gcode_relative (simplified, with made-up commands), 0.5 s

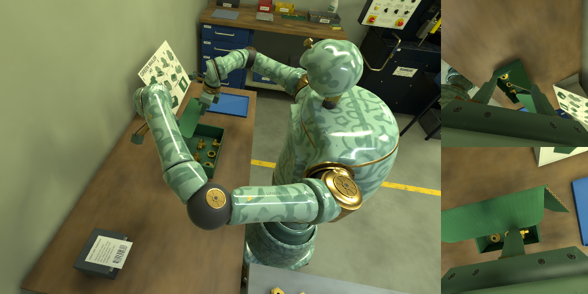R 497 -159 1017, 24 -1 -97, -5 -100 0, 0. L 554 90 1074, -1 -26 -97, 73 -66 17, 70. Base. Camera 345 560 1609, 6 -67 -74, -98 -16 7

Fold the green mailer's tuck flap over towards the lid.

T1 G91 G1 X43.9 Y-2.2 Z-18.6
